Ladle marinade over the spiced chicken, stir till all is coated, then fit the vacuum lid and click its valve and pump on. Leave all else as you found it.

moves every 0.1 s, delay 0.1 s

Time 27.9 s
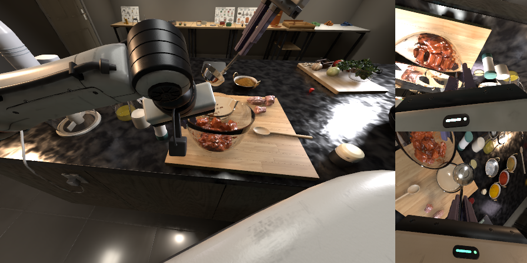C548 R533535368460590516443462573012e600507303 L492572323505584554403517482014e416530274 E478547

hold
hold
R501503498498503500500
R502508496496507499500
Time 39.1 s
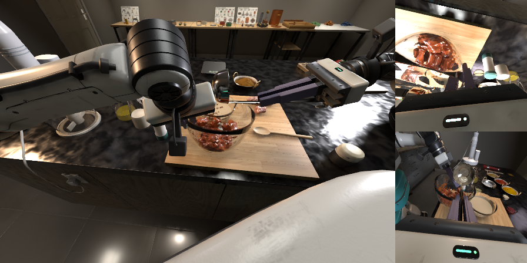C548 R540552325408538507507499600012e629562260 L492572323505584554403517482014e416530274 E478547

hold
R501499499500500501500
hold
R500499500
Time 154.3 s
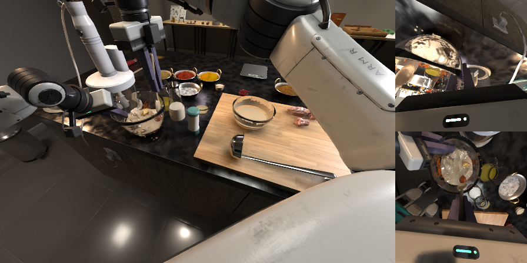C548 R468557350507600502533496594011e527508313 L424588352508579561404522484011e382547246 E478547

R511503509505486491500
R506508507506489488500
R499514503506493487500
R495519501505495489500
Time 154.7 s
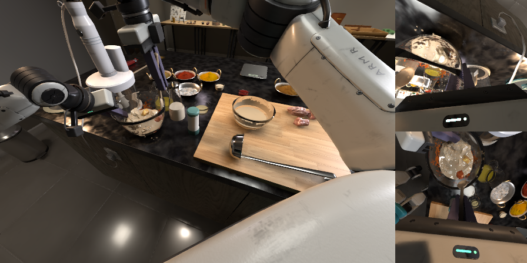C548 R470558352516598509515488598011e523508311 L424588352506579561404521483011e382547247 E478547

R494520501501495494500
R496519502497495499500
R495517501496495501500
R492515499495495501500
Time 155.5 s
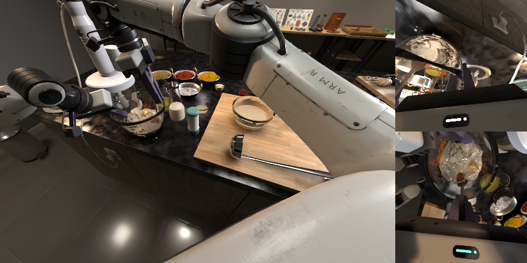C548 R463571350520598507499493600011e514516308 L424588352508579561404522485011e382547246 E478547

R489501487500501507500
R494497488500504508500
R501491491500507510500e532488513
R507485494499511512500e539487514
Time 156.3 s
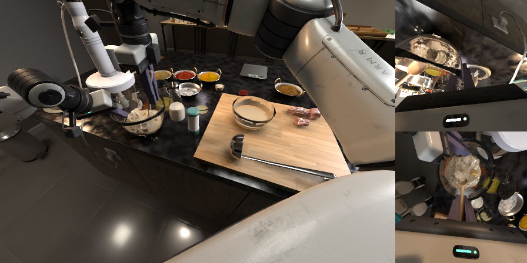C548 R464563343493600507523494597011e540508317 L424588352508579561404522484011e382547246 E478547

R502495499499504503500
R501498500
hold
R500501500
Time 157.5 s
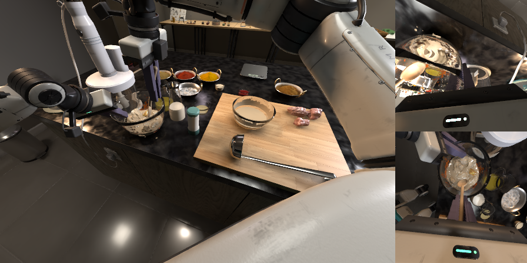C548 R465562343490599507528497596011e543508318 L424588352508579561404522484011e382547246 E478547

hold
hold
hold
hold
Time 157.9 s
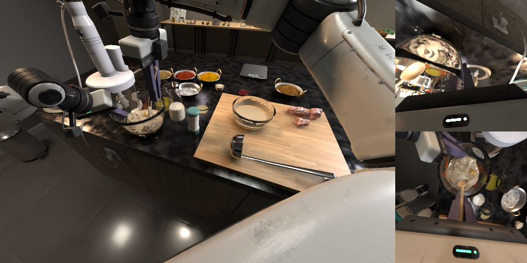C548 R465562343490599507528497596011e543508318 L424588352508579561404522484011e382547246 E478547

hold
hold
hold
hold
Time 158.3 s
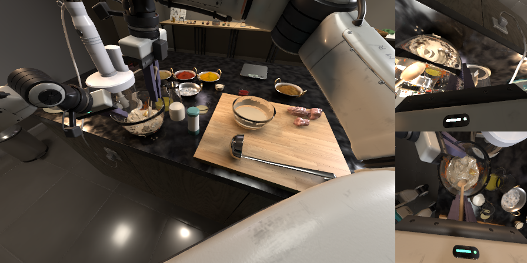C548 R465562343490599507528497596011e543508318 L424588352508579561404522484011e382547246 E478547

hold
hold
hold
hold
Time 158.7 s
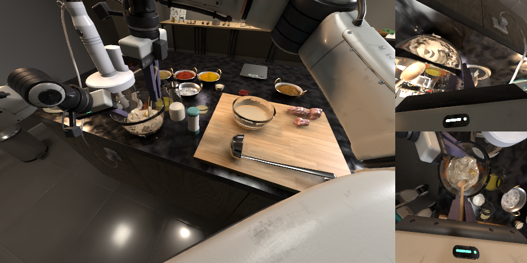C548 R465562343490599507528497596011e543508318 L424588352508579561404522484011e382547246 E478547

hold
hold
hold
hold
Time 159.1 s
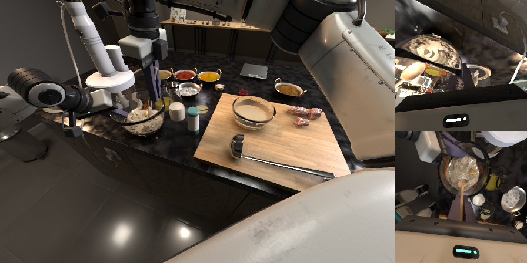C548 R465562343490599507528497596011e543508318 L424588352508579561404522484011e382547246 E478547

hold
hold
hold
hold
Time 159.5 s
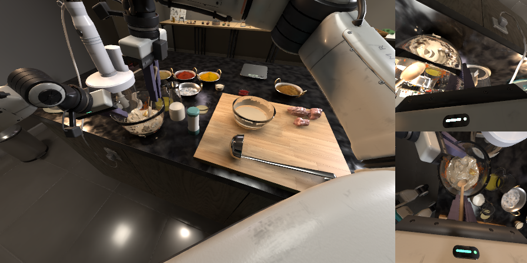C548 R465562343490599507528497596011e543508318 L424588352508579561404522484011e382547246 E478547

hold
hold
hold
hold
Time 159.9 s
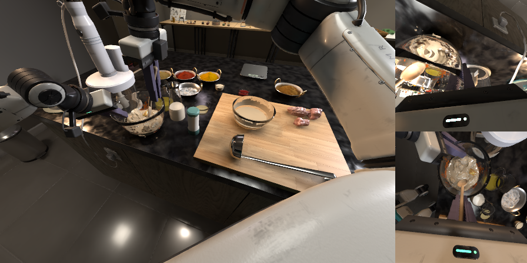C548 R465562343490599507528497596011e543508318 L424588352508579561404522484011e382547246 E478547

hold
hold
hold
hold
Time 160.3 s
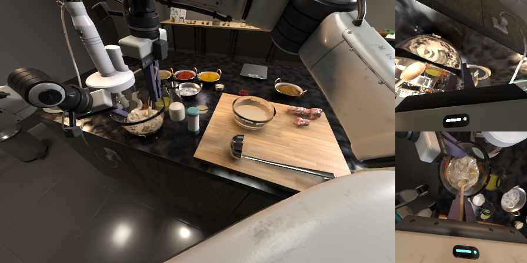C548 R465562343490599507528497596011e543508318 L424588352508579561404522484011e382547246 E478547

hold
hold
hold
hold
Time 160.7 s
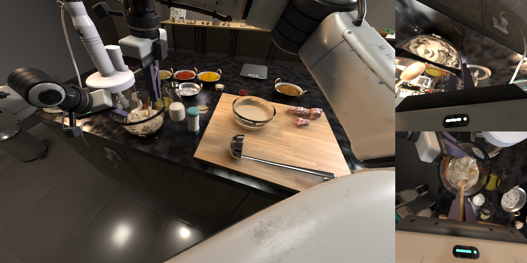C548 R465562343490599507528497596011e543508318 L424588352508579561404522484011e382547246 E478547

hold
hold
hold
hold
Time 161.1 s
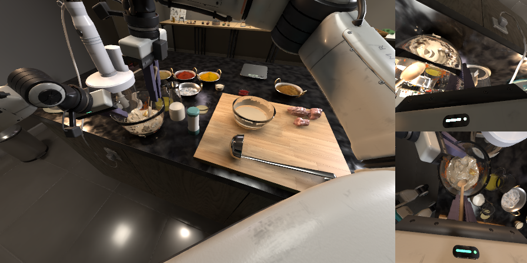C548 R465562343490599507528497596011e543508318 L424588352508579561404522484011e382547246 E478547

hold
hold
hold
hold
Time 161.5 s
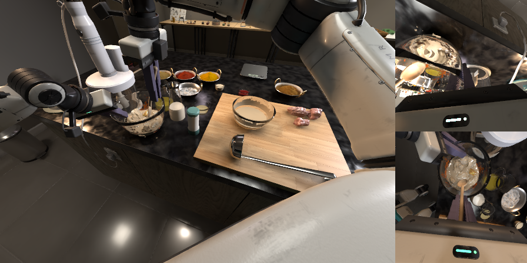C548 R465562343490599507528497596011e543508318 L424588352508579561404522484011e382547246 E478547

hold
hold
hold
hold
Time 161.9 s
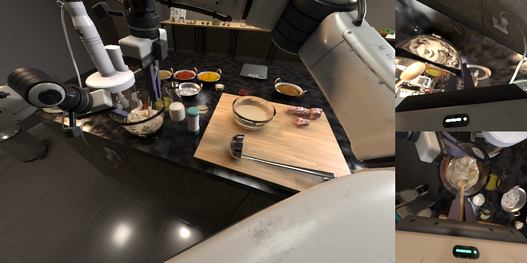C548 R465562343490599507528497596011e543508318 L424588352508579561404522484011e382547246 E478547

hold
hold
hold
hold
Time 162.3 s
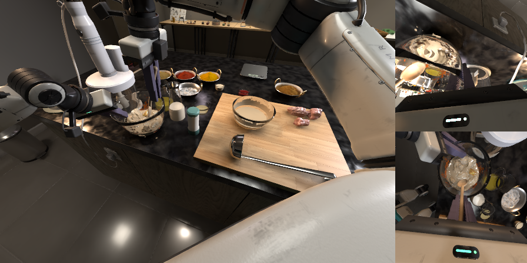C548 R465562343490599507528497596011e543508318 L424588352508579561404522484011e382547246 E478547

hold
hold
hold
hold
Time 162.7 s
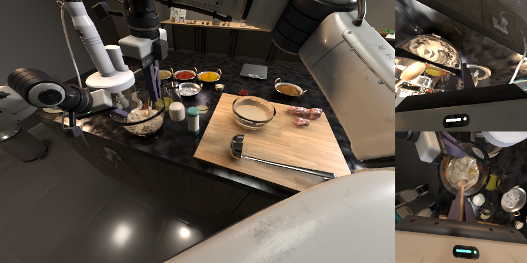C548 R465562343490599507528497596011e543508318 L424588352508579561404522484011e382547246 E478547

hold
hold
hold
hold
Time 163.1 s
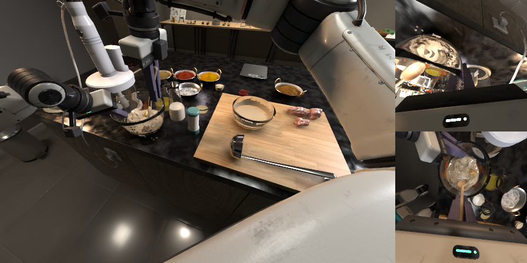C548 R465562343490599507528497596011e543508318 L424588352508579561404522484011e382547246 E478547

hold
hold
hold
hold
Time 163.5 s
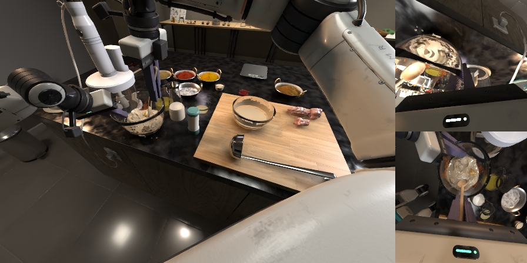C548 R465562343490599507528497596011e543508318 L424588352508579561404522484011e382547246 E478547

hold
hold
hold
hold
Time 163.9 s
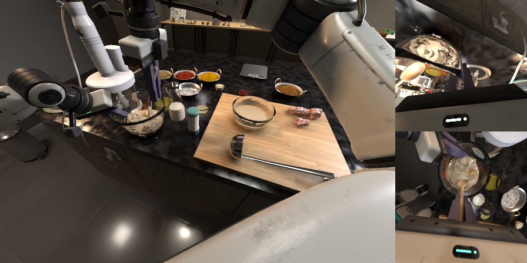C548 R465562343490599507528497596011e543508318 L424588352508579561404522484011e382547246 E478547

hold
hold
hold
hold
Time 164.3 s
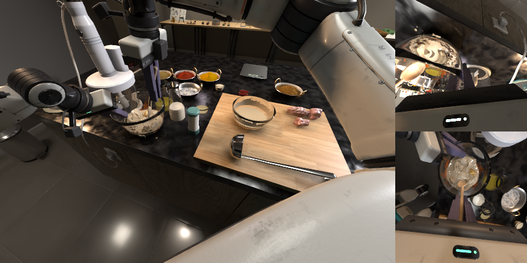C548 R465562343490599507528497596011e543508318 L424588352508579561404522484011e382547246 E478547

hold
hold
hold
hold
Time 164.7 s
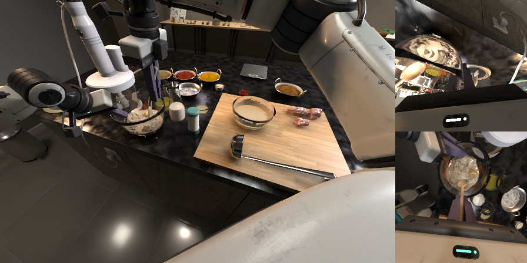C548 R465562343490599507528497596011e543508318 L424588352508579561404522484011e382547246 E478547

hold
hold
hold
hold
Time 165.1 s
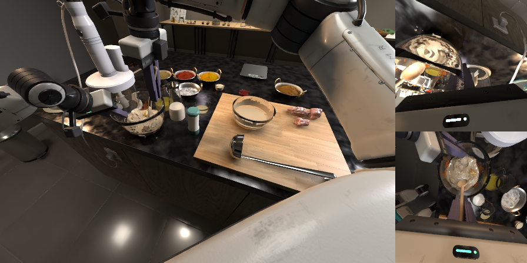C548 R465562343490599507528497596011e543508318 L424588352508579561404522484011e382547246 E478547

hold
hold
hold
hold
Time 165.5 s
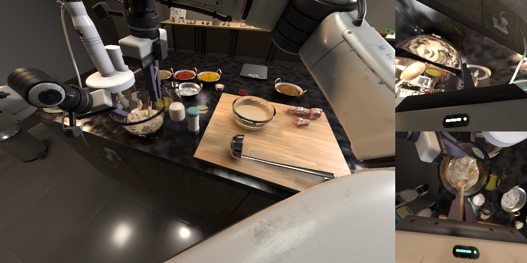C548 R465562343490599507528497596011e543508318 L424588352508579561404522484011e382547246 E478547

hold
hold
hold
hold
